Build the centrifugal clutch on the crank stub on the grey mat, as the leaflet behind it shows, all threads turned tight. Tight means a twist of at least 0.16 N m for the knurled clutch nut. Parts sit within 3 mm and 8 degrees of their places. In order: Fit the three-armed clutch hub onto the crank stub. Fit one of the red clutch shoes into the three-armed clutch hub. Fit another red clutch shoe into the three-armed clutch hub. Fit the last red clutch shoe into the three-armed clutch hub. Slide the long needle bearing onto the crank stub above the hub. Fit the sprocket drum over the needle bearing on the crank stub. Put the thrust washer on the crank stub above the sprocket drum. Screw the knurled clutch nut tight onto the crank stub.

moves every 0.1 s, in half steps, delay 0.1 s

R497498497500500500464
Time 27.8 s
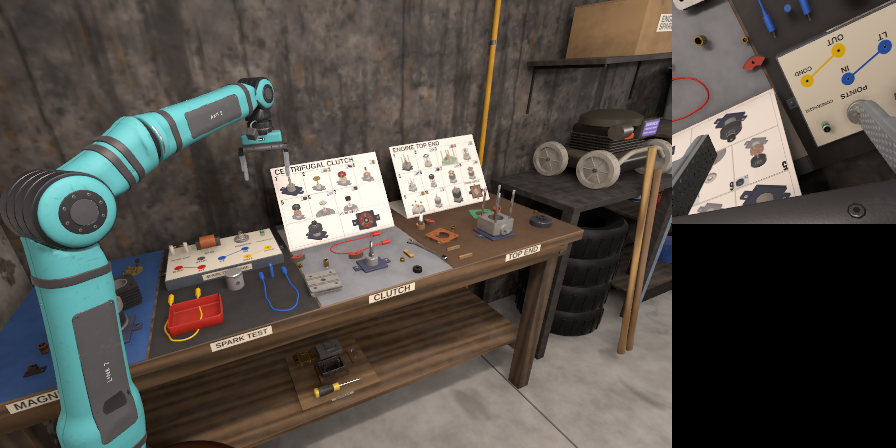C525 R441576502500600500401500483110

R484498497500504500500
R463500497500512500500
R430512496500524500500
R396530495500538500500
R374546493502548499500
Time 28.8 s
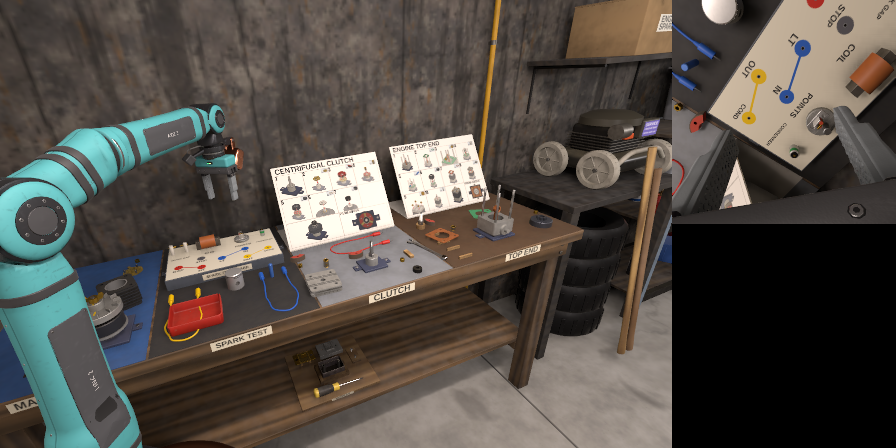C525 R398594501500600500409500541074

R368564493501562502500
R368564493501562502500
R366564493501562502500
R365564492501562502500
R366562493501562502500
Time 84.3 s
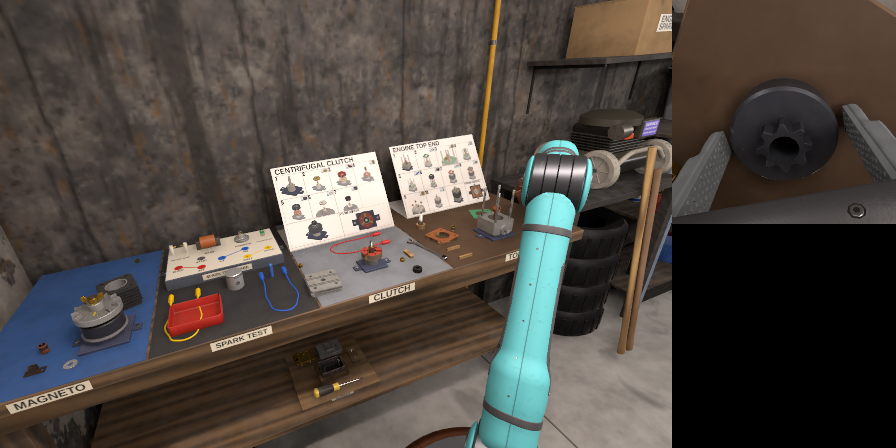C525 R677648544500600500453500412086

R499496498500500500483
hold
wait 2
R497486497
R497468497
R497434497
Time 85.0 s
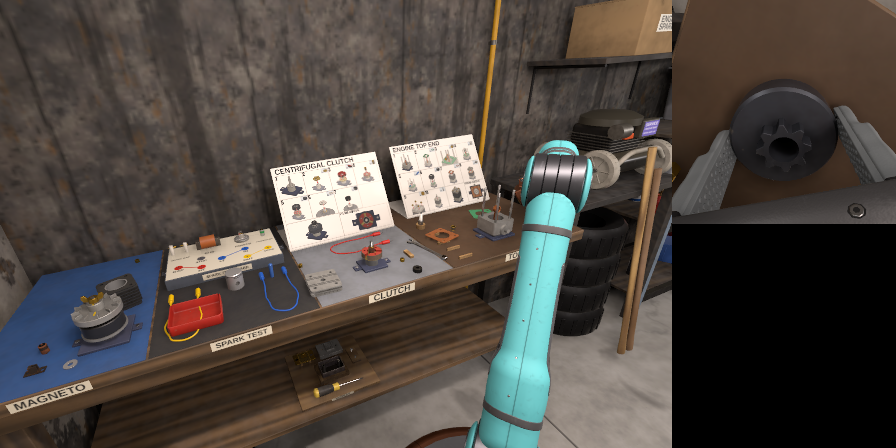C525 R677647544500600500453500412074

R492396496
R483366494
R468354488
R448356481
R427368475
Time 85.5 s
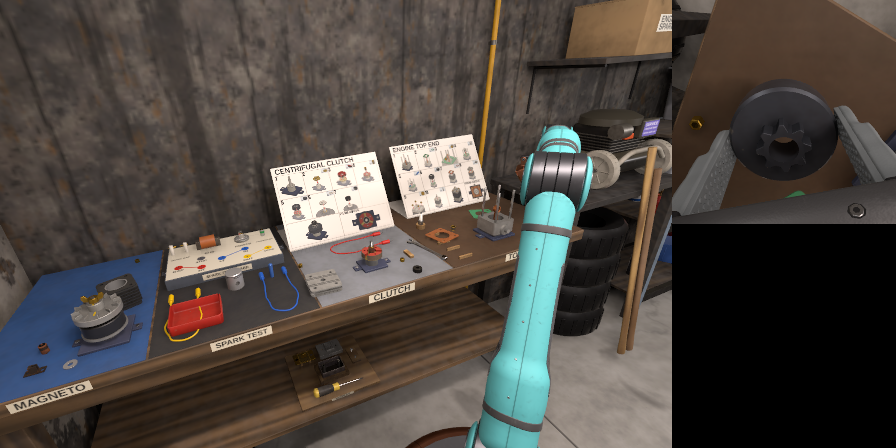C525 R674622542500600500453500412074

R406384468
R387406464
R374428458
R365450456
R358468454
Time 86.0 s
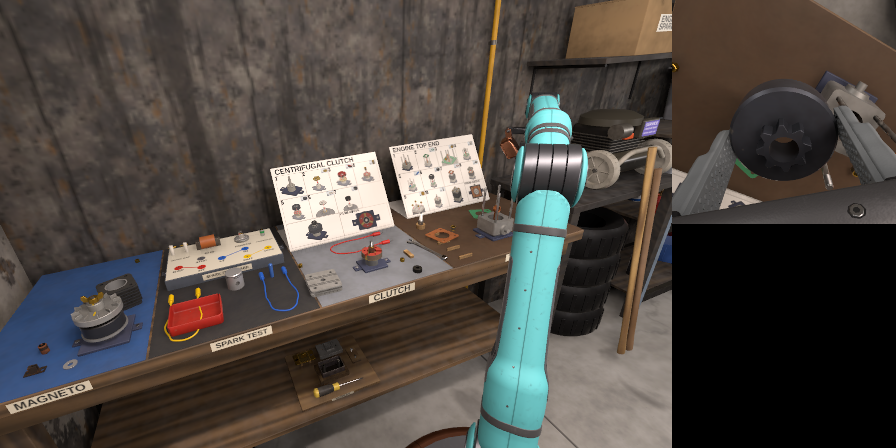C525 R650599535500600500453500412074

R355482453
R354496451
R356506450
R356514450
R357520452
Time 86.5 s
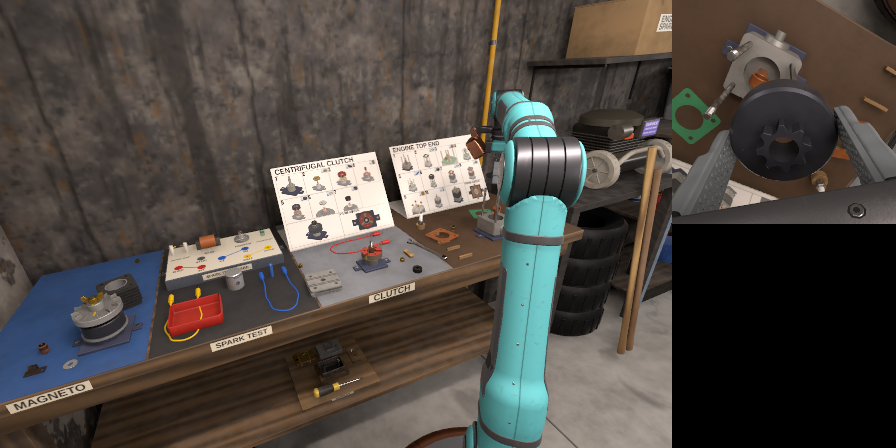C525 R617598524500600500453500412074

R357526452
R359532451
R360536449
R362538448
R362538448
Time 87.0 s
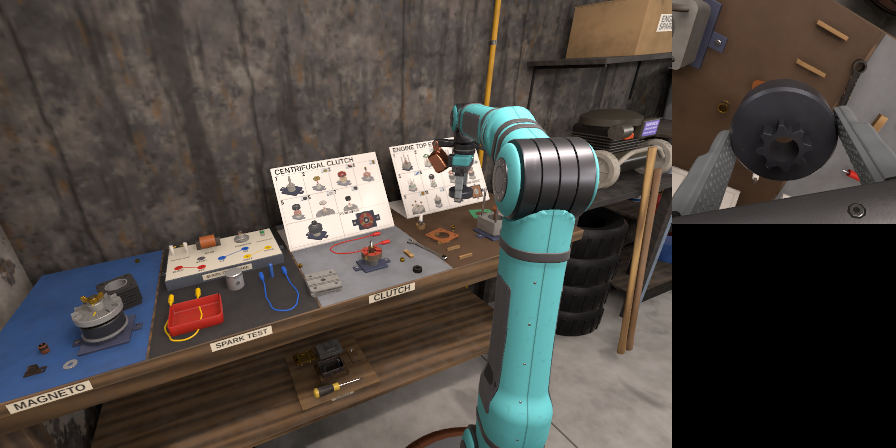C525 R584605512500600500453500412074

R361538451
R359534451
R359528451
R356522450
R356518450
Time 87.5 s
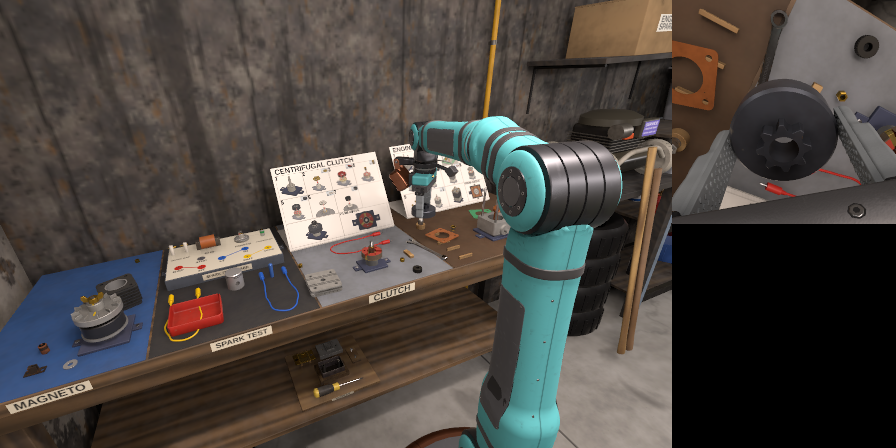C525 R552613501501600500453500412074

R357518452
R357522452
R374530458
R404540469
R443540483
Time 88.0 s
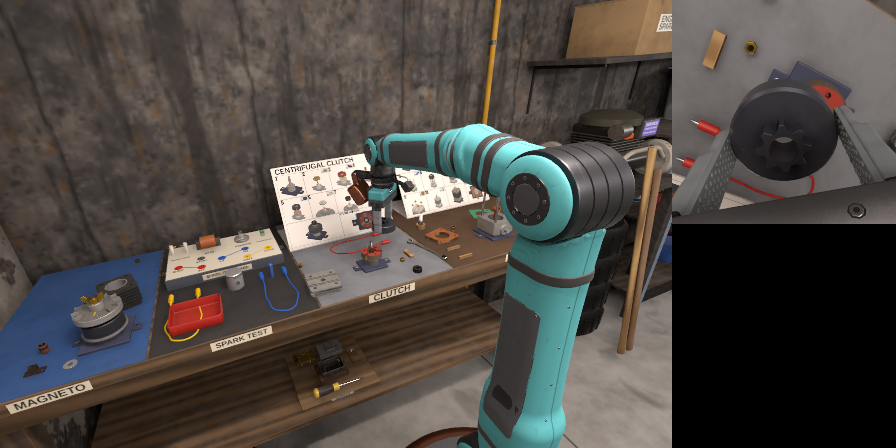C525 R520619490501600500453501412074

R474526492
R493510498
hold
hold
hold
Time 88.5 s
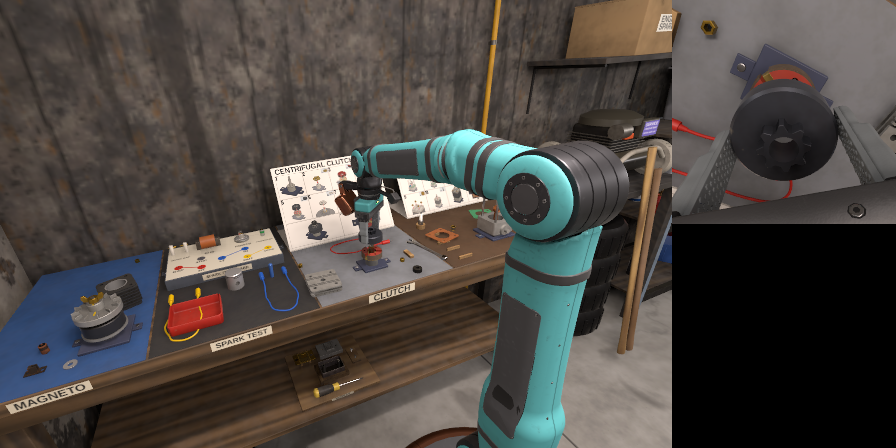C525 R515624488500600500453500412074

hold
hold
R504498499
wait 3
R501506497
R501514497
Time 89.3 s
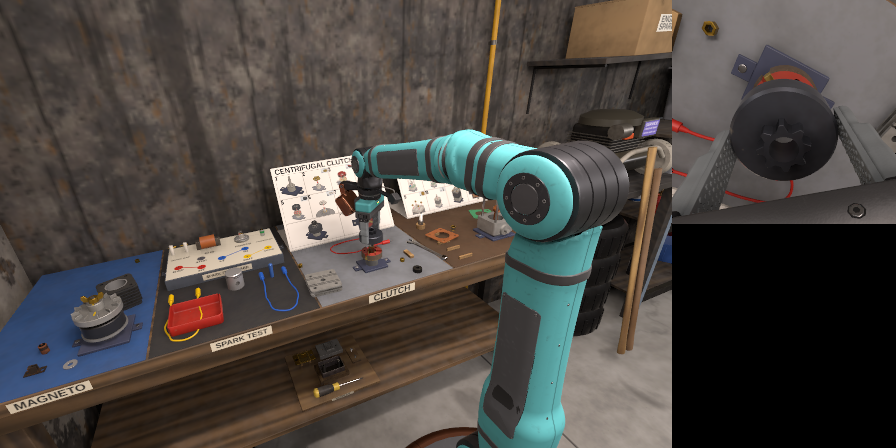C525 R516625488500600500453500412074

R501524497
R501528497
R501534497
R501540497
R501542497
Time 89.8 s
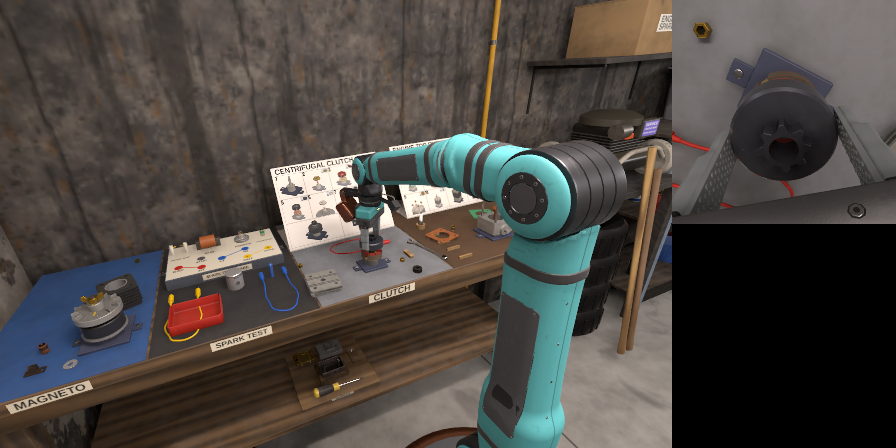C525 R516632488500600500453500412074

R501538497
R501526497
hold
R502502499
hold
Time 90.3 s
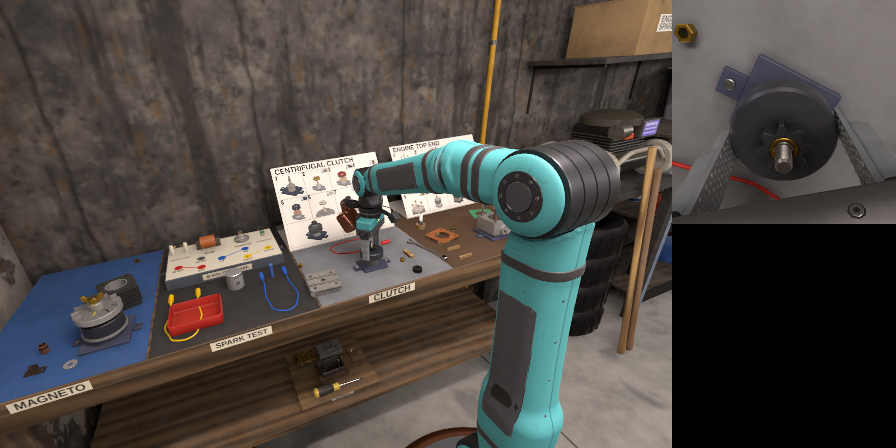C525 R516639488500600500453500412074

hold
R499500498500500500512
hold
hold
hold
R502488499
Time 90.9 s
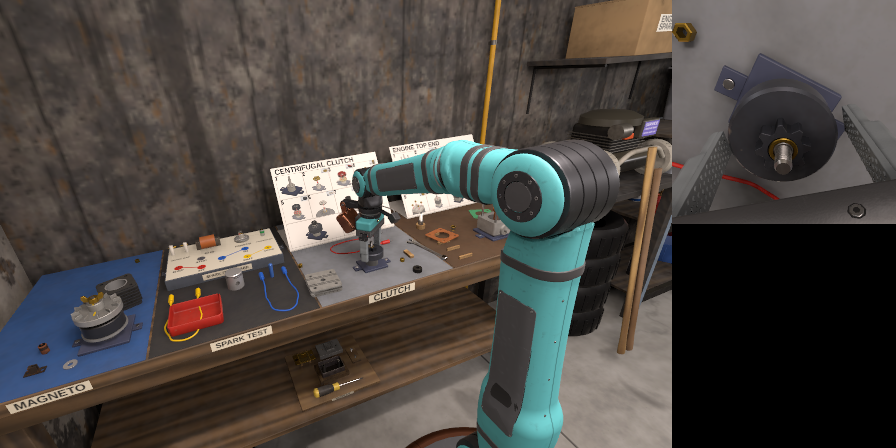C525 R516639488500600500453500412086

R502470499
R496448495499494498500
R483426489499482496500
R455416476498464494500
R422418460497450491500
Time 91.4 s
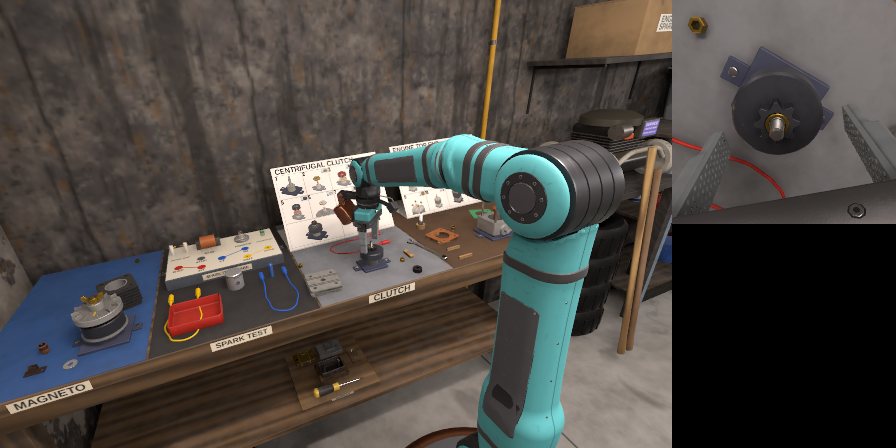C525 R512627487502600499462500407086

R393436445496440489500
R377456436498434488500
R373472431500432487500
R370482428500430487500
R371492426502428487500
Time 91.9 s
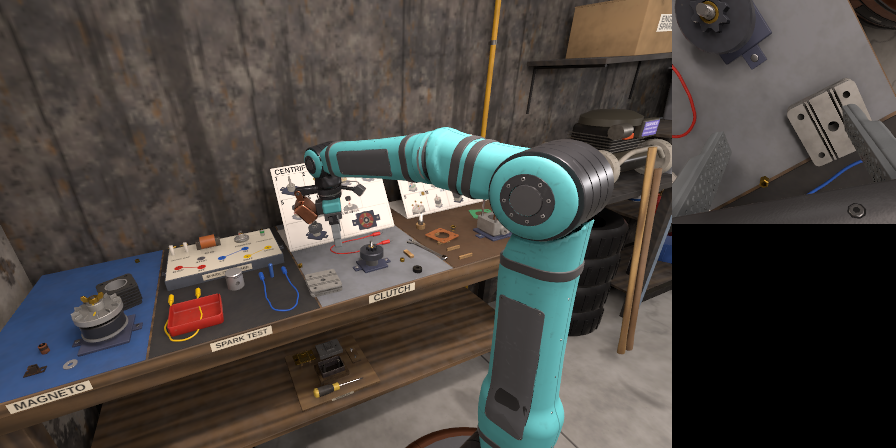C525 R485617472512599502514501401086

R371498426502428489500
R372502423504428488500
R372506423505428490500
R371512421507430491500
R373512421508434493500
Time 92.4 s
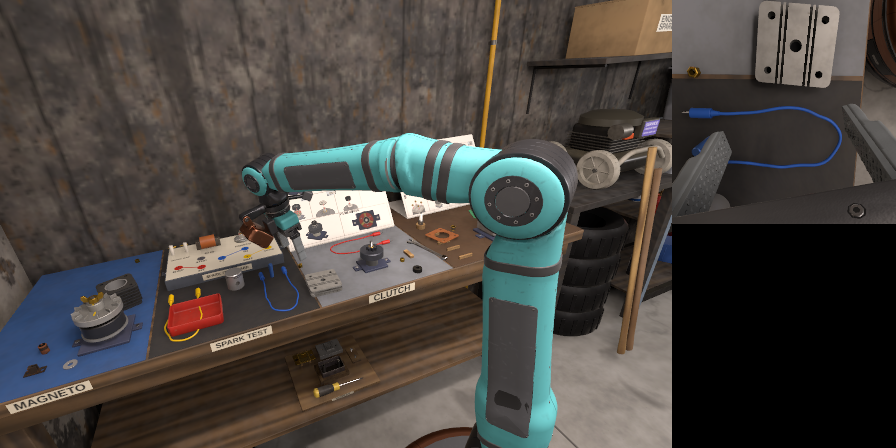C525 R455618455518597515566500425086

R374514418508442493500
R376518415507452495500
R377520413504466499500
R378520410
R380520410500494500500
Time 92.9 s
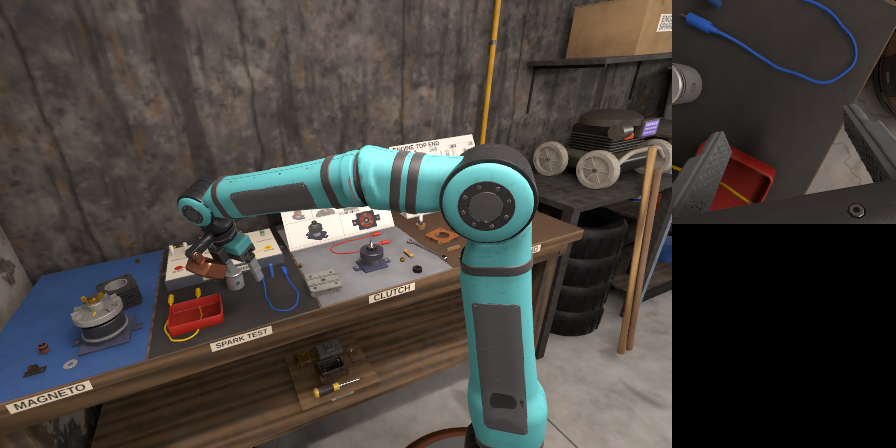C525 R426621435514596526588500452086

R377522408
R377524408
R379524408
R380524410
R379524412
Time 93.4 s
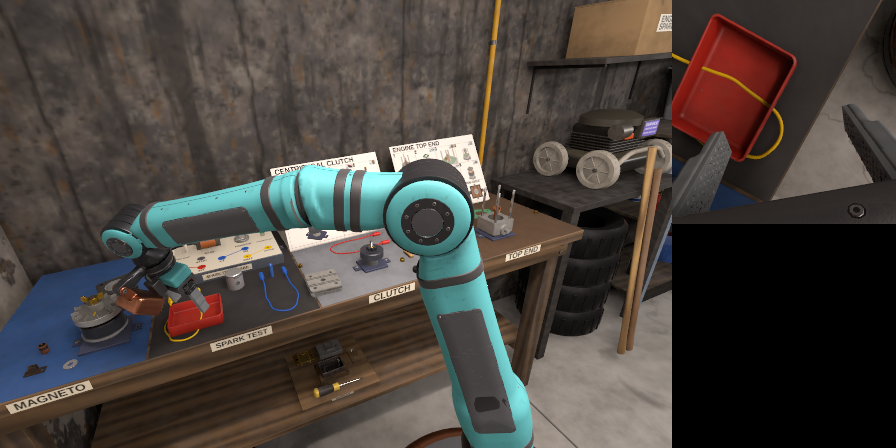C525 R398627414515595526588499452086

R377524413
R377524415
R374524418
R371522426
R365516438
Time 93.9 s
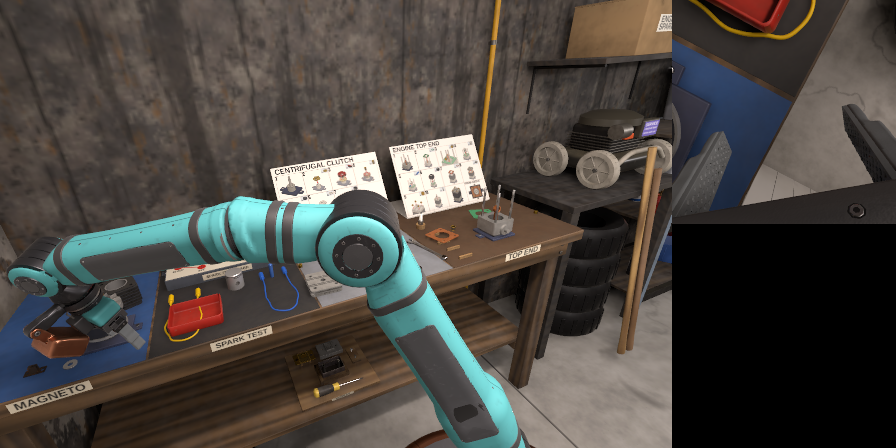C525 R368632394515595526588500452086

R360510459
R366502493
R381496537
R412500562
R448516562
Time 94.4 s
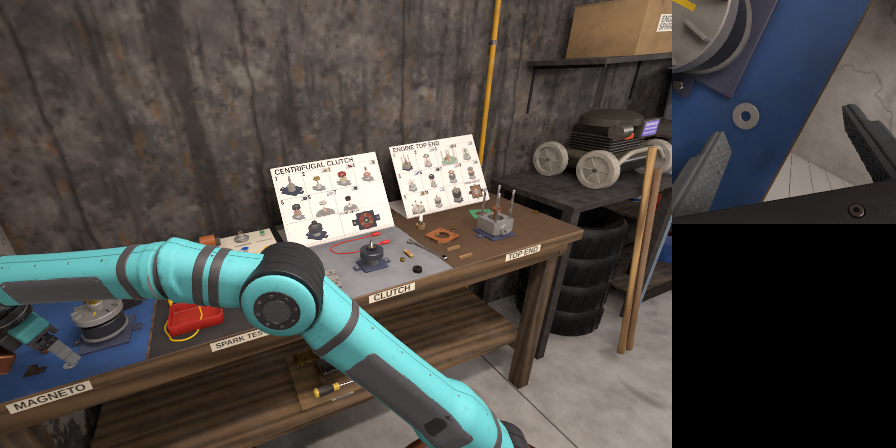C525 R339634395515596525588499452086

R479522542
R497516520
hold
hold
R502498499
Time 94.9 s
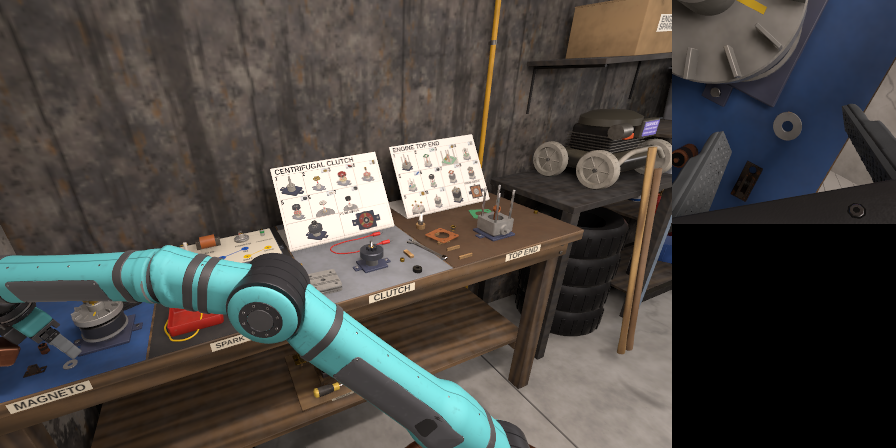C525 R336638400514596526588500452086

R502498499
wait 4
R504496499
hold
hold
hold
R501520497500500500460
R501542497501500502460
R501556497500500500460
R502548499500500500478
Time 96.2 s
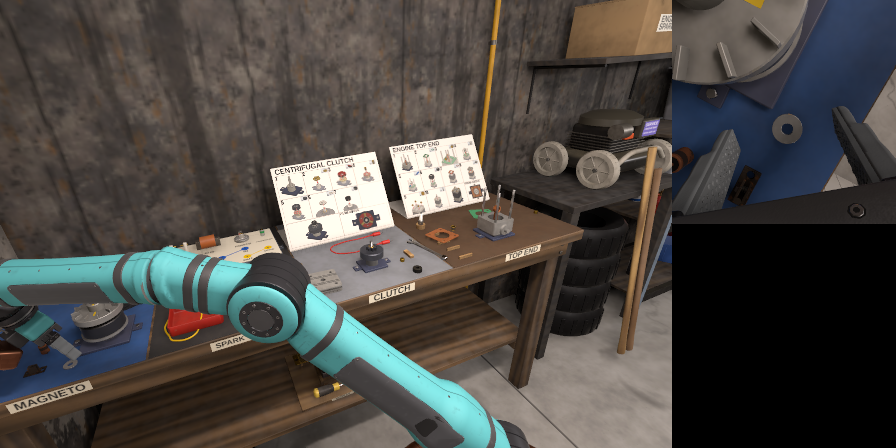C525 R336643400514596526588500452050

R502530499
R502512499
hold
hold
R501498497501500502485
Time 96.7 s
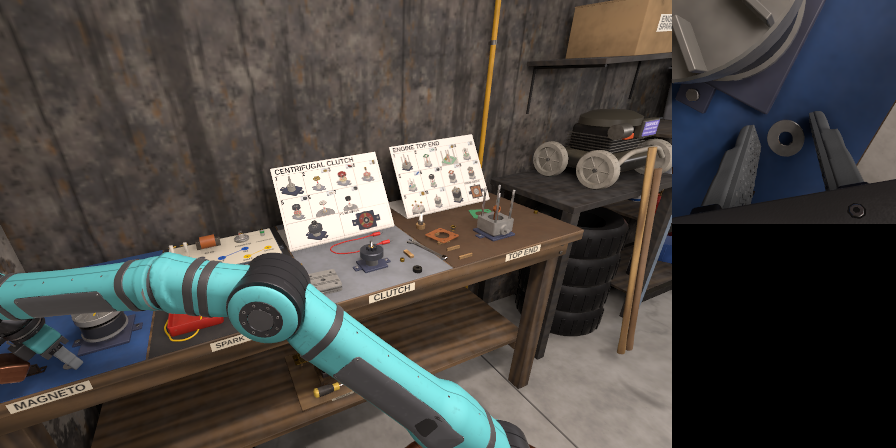C525 R336648400514596526588500452039

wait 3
R502498499500500500496
hold
hold
R502478499
R504458494
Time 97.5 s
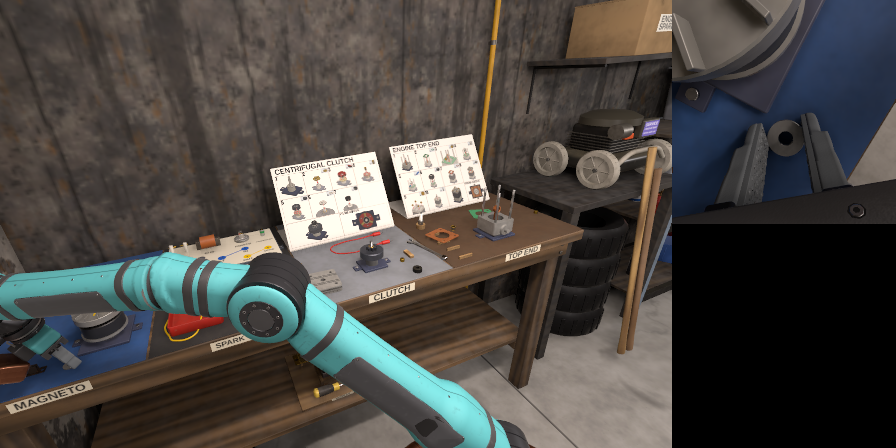C525 R336648400514596526588500452027

R516438475
R535434455
R572436457
R606444476
R632454512
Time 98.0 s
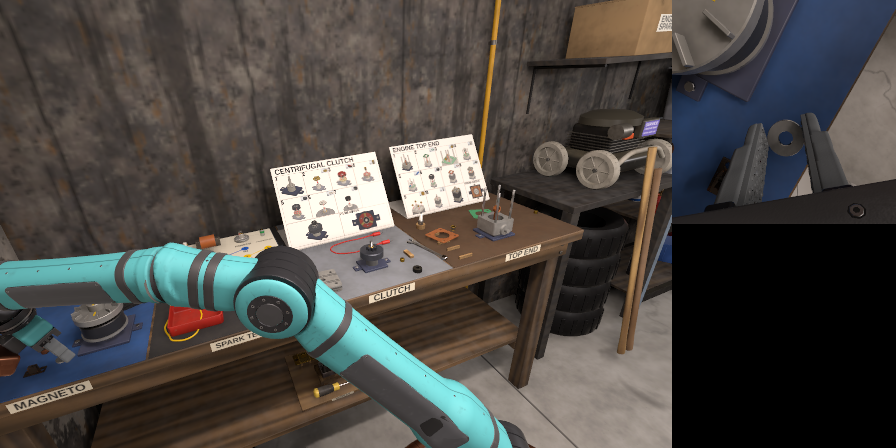C525 R344636394514595526588500452027

R638464541
R638472563
R637476572
R634478577
R631480580
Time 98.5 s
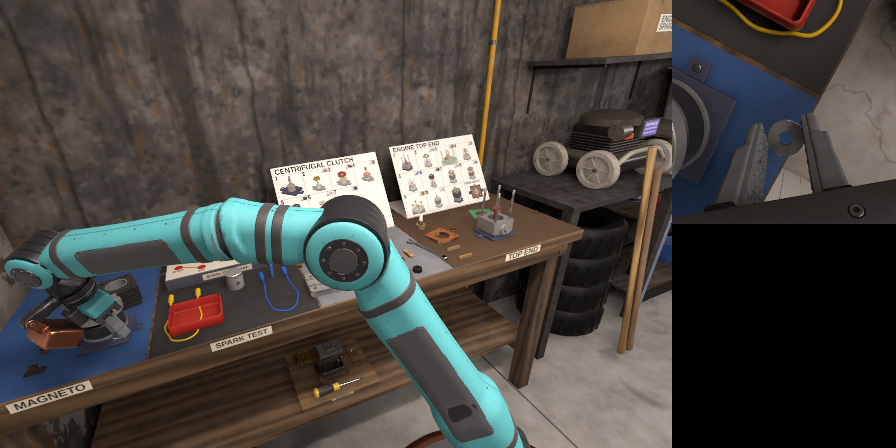C525 R375629406514596526588500452027

R629482581
R630482583
R630482583
R631484584
R630486583
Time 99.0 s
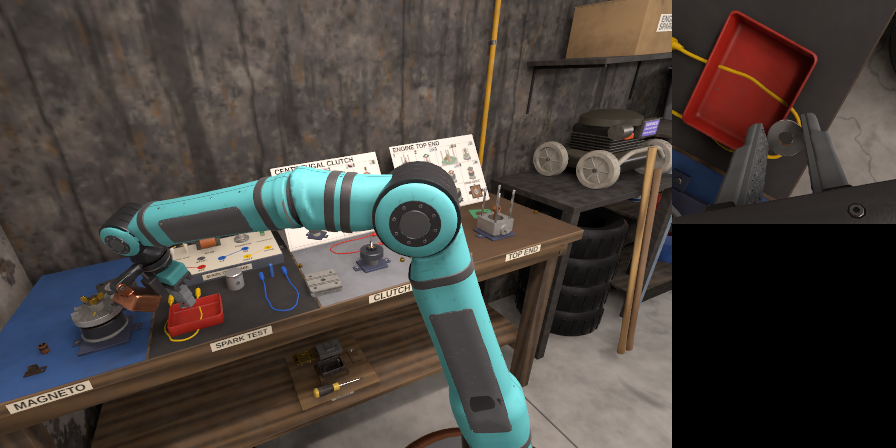C525 R405626425513596526588500452027

R631486584
R632484582
R632484582
R631486580
R631486580
